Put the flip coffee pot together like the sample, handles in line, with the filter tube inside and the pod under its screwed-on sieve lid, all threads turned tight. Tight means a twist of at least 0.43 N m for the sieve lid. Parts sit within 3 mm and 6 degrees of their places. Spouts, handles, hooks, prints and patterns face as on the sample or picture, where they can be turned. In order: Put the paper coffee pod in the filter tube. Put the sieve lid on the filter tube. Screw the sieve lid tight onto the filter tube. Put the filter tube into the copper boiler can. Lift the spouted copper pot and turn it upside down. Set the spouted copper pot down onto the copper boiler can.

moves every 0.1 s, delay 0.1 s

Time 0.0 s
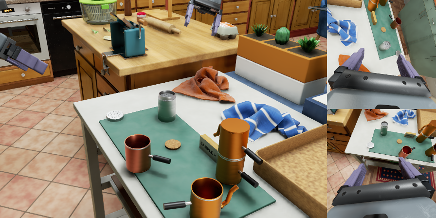C528 R420573435560568542570482431094e332467434 L534569523477573435406467496094e507481618

hold
B501500505
B504500517
B508501533
B512502547
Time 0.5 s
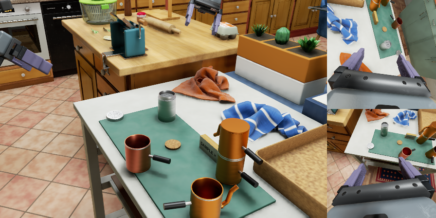C528 R427573436558568545573482434094e340467430 L536569529481573434406467491094e505481623

B514502558
B516502565
B517502567
B516502565
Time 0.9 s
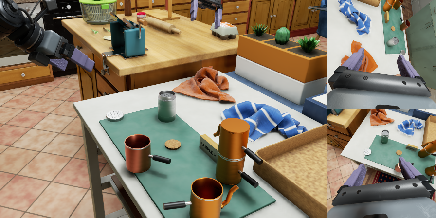C528 R453573440548568556584481450094e369467417 L543569552494573432409467473094e494481638

B514502559
B511501549
B508501535
B505500520
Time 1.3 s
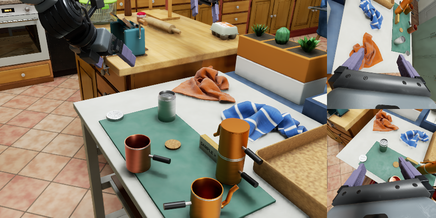C528 R472573446539568562591482463094e389467412 L544569571504573431414467460094e484481648

hold
hold
hold
hold
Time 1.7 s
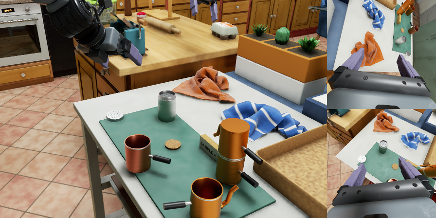C528 R474573447538568563592482464094e395467411 L544569573505573431415467459094e481481650

hold
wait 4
R500499500e498501498 Le500502502
Re497502497 L500499500
Re497502497 Le499503503
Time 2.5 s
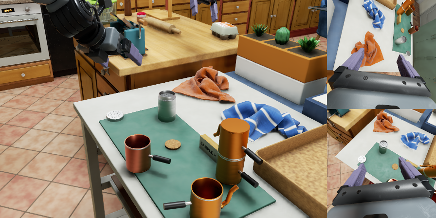C528 R474573447538568563592481464094e394467410 L544569573505573431415467459094e481482651

Re498502498 Le499504503
Re497503497 Le499505503
Re496503497 Le499505504
Re496504496 Le499505504
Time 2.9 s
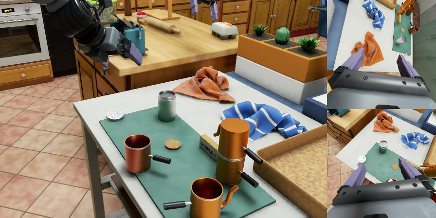C528 R474573447538568563592482464094e393468409 L544569573505573431415467459094e481484652

Re496504496 Le499506505
Re496505496 Le499507505
Re495506496 Le499508505
Re494506496 Le498509504
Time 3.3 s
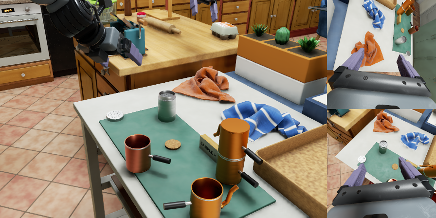C528 R474573447538568563592482464094e391470408 L544569573506573431415467459094e481486654

Re494506496 Le498510504
Re494506496 Le498511504
Re494508496 Le498512504
Re494508497 Le498513504
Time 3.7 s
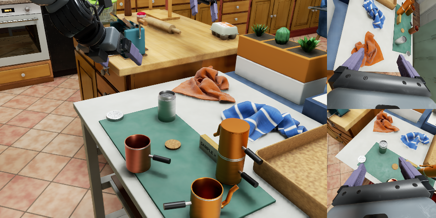C528 R474573447538568562592481464094e389473406 L544569573505573431415467459094e480491656

Re494508497 Le498514504
Re493509497 Le497515504
Re493509497 Le497517503
Re493509498 Le498517502
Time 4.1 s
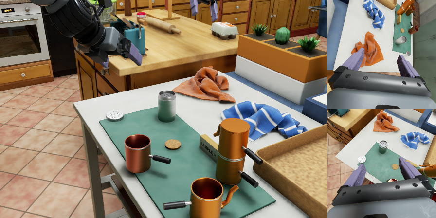C528 R474573447538568563592481464094e385478404 L544569573505573432415467459094e478499658

Re494509498 Le498516502
Re494509498 Le499516502
Re493510498 Le499517502
Re493511499 Le499518501
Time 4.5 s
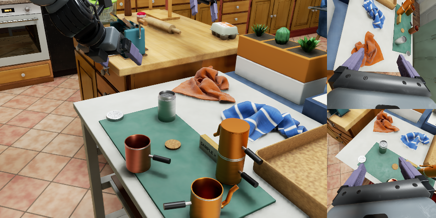C528 R474573447538568563592481464094e383481404 L544569573505573431415467459094e477505658

Re494510499 Le499517501
Re495509499 Le500516501
Re495510499 Le501517501
Re494511499 Le501518501
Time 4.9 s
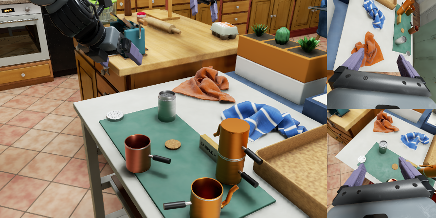C528 R474572447538568562592481464094e380486403 L544569573505573431415467459094e477514659

Re494512500 Le501519500
Re494511500 Le502517500
Re495511500 Le502517500
Re495511500 Le503517500
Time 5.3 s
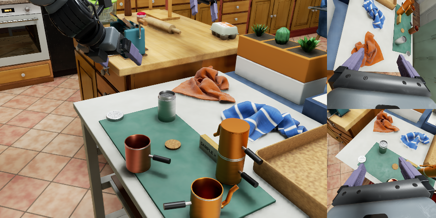C528 R474572447538568563592482464094e377492403 L544569573505573431415467459094e477523659

Re495512500 Le503517500
Re495513500 Le503517499
Re496511500 Le503515499
Re496509501 Le503513500
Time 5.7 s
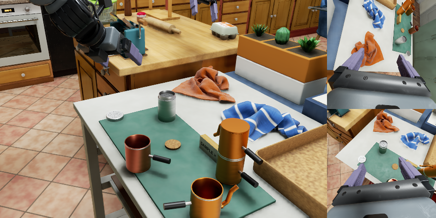C528 R474572447538568563592482464094e375496403 L544569573506573431415467459094e478528659

Re496511501 Le504515500
Re495513501 Le505517499
Re496512501 Le505516499
Re497510501 Le504512499
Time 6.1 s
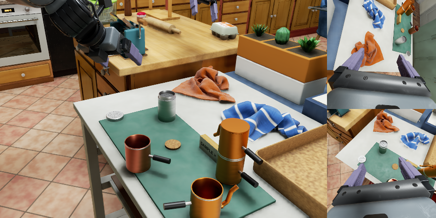C528 R474573447538568563592481464094e373501403 L544569573505573431415467459094e480535659

Re498509501 Le504510499
R500501500e498508501 L500501500e503509499
Re498507501 Le503508499
Re499506500 Le503507499
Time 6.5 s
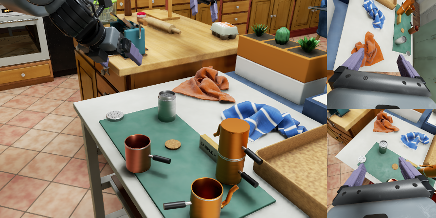C528 R474572447538568563592481464094e371505404 L544569573505573431415467459094e482541659

Re499506500 Le503506499
R500501500e499505500 Le502505500
Re500504501 L500501500
hold
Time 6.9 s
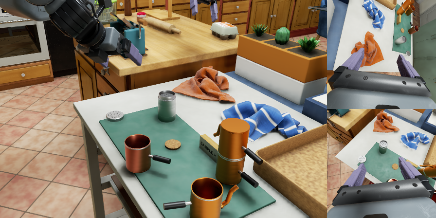C528 R474573447538568563592482464094e371508404 L544569573505573431415467459094e483544658

hold
hold
hold
R500501500507512511500 L498504497498502499500
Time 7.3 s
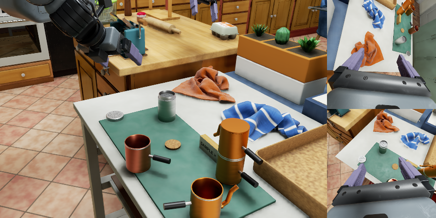C528 R474573447538568563592482464094e371508404 L544569573505573431415467459094e483544658

R500501500514525523500 L495508493496504498500e495502503
R500500500518532529500 L491513488494508497500e491501505
R500500500519534531500 L488518484491511496500
R500500500517531529500 L487520481489512495500
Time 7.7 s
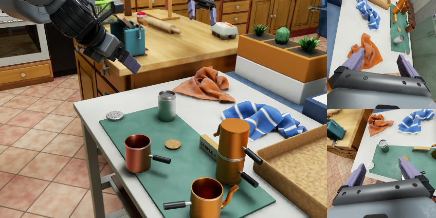C528 R474573447538568563564529429094e371511403 L540575568500566425410468472094e480545660

R500502500514525523478 L486521480489513494500e493514499
R503506500507516513500 L485521481489513494500
R508513500499509504500 L485521481489513495500
R516523500494509500500 L485521481489513495500
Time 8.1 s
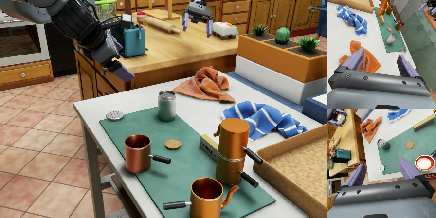C528 R476576447540570560535549420080e372514403 L534584559489553416404473496094e478550659

R522533500491511499500 L485521482488513494500
R524538500490512498500e518508500 L485522482489513494500
R525540499489513498500 L485522482489513494500
R526540498489514498500 L485521482489513495500
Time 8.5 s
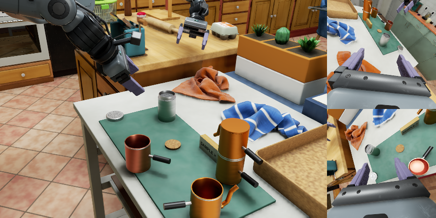C528 R486592447550576541520536409072e380518403 L527594551475539411403484520094e483549657

R526539499489514499500 L485521482489513495500
R524538499489513499500 L486520484490512495500
R523536499489513498500 L487518486491511495500
R523537499489513498500e534516511 L490514490493508496500
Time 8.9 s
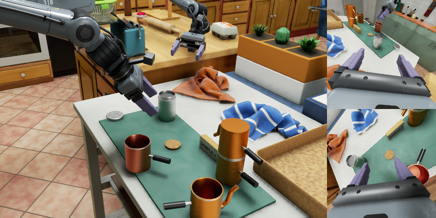C528 R496606447557580520503522403072e390523405 L522601544462529412408494538094e491546653

R524538498489513499500e538517514 L493510494496505498500
R524538499489513499500e538521517 L496507497498503500500
R522536499490513499500e537521520 L498503498
R517527499492510499500e528517517
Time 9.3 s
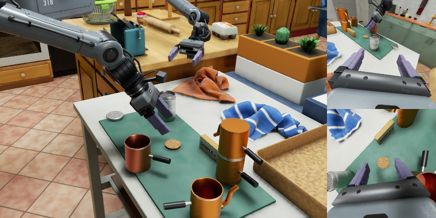C528 R508625446560580493482505402072e410533413 L519605541456524413411500545094e495550648

R510516500495505499500 L499501500500500500500
R504508499497503500500
R502504498 L500500500
R502502500
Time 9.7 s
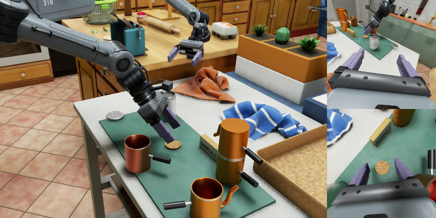C528 R510630446559579485476500403072e415537417 L519605541456524413411500545094e495550648

hold
hold
hold
R500504500499500499492
R501509501
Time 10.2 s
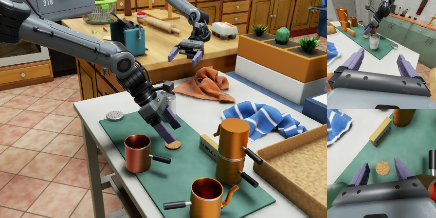C528 R511630446560579485476500403072e415537417 L519605541456524413411500545094e495550648

R501515502
R502517501
R501513501
R501506500
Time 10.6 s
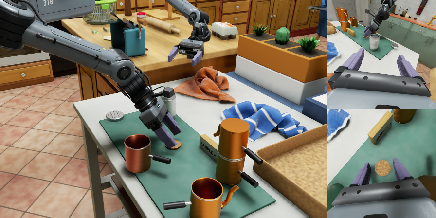C528 R511636447560579485476500403064e416541418 L519605541456524413411500545094e495550648

R500503500
R500502500
hold
hold
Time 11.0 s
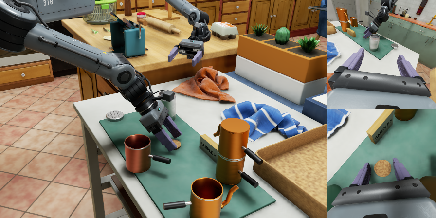C528 R511638447560579485476500403064e417542419 L519605541456524413411500545094e495550648

R500500499500501500484
hold
R500500500500500500500
hold
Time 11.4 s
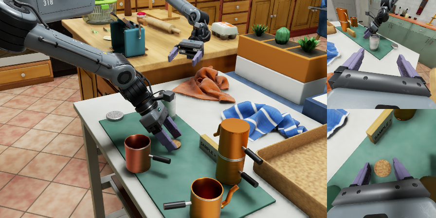C528 R511638447560578484475500403064e417542419 L519605541456524413411500545094e495550648

hold
hold
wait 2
R500494502500498500500
R499487506500496500500
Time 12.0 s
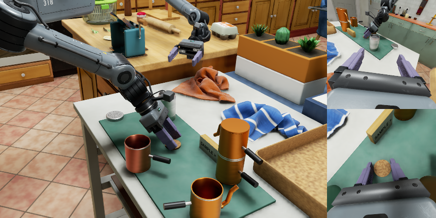C528 R511638447560579484475500403049e417542419 L519605541456524413411500545094e495550648

R496477514500494500500
R492470523500492500500
R490467529500491500500
R490467532500490500500
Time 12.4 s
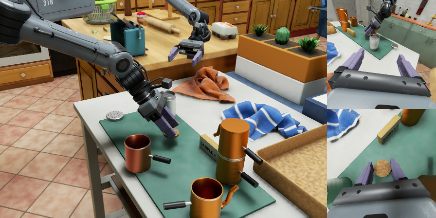C528 R509628453561578490484500401049e415536417 L519605541456524413411500545094e495550648

R490467533500489500500e501478498
R489467533500489501500
R488472535500490501500
R487480539500490500500
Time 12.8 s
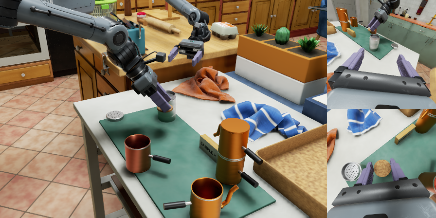C528 R504612469562579501502499400049e415526416 L519605541456524413411500545094e495550648

R486490542500490500500
R487496540500491500500 L500500500
R490499528500493500500
R494500517501496500500
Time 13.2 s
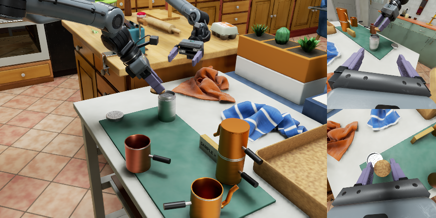C528 R498607487561578509517499401049e419525419 L519605541456524413411500545094e495550648

R497501509501498501500
R499500504
R500500502
hold
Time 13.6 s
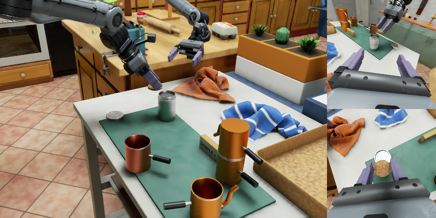C528 R497608490560579512519500402049e420525419 L519605541456524413411500545094e495550648

hold
hold
R506501500
R512502501500500499500e507498504
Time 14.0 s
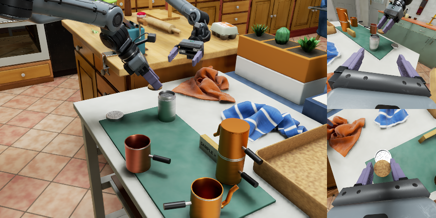C528 R498608490560579512519500402049e421526420 L519605541456524413411500545094e495550648

R519505502e510501508
R523508502
R518511502
R510511501
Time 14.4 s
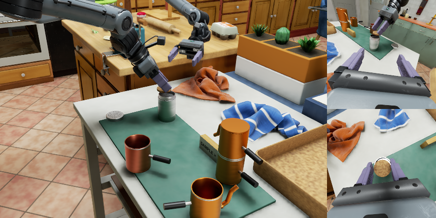C528 R506611491561578512519500402049e426527423 L519605541456524413411500545094e495550648

R503509500499500500500
R500506500
R500503500
hold
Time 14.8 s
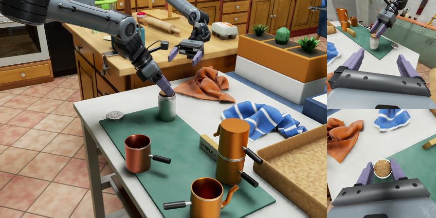C528 R507614491561578511519499402049e426529424 L519605541456524413411500545094e495550648

hold
R500500500500500500509
hold
hold
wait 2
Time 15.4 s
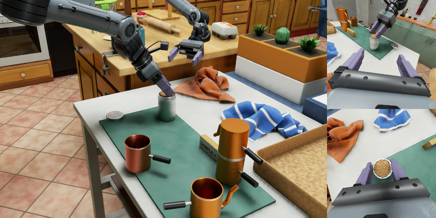C528 R507614491561578511519499402058e426529424 L519605541456524413411500545094e495550648

hold
R500500500500500500522
R496498500500500502500
R491497500499499505500
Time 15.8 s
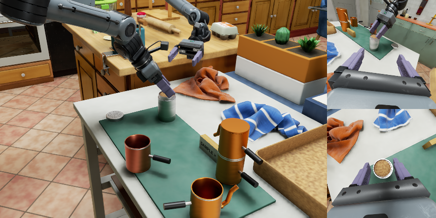C528 R507614491561578511519499402072e426529424 L519605541456524413411500545094e495550648

R479502500497499510500
R465510501497498515500
R456517502496498517500
R451521501495498518500
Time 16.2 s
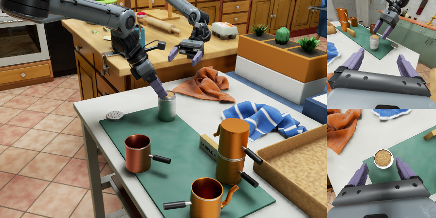C528 R495617491546588509522499402080e428526426 L519605541456524413411500545094e495550648

R449523501496498519500
R449523501496498519500e509501510
R450522501496498518500
R453520502496498517500
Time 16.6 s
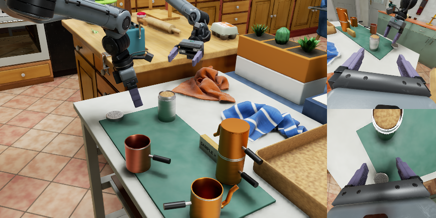C528 R475625492523597505525499403080e430527428 L519605541456524413411500545094e495550648

R463515501497499514500
R475510501498499510500
R487506500
R495503500499500502500
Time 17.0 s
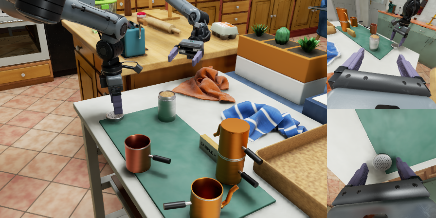C528 R458632492502600500527500404080e433530431 L519605541456524413411500545094e495550648

R498501500
hold
hold
hold
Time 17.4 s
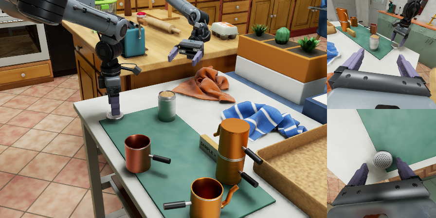C528 R457633492500600500527499404080e434530432 L519605541456524413411500545094e495550648

R500504499500500500497
R500509498
R500513498
R500516499501500500500
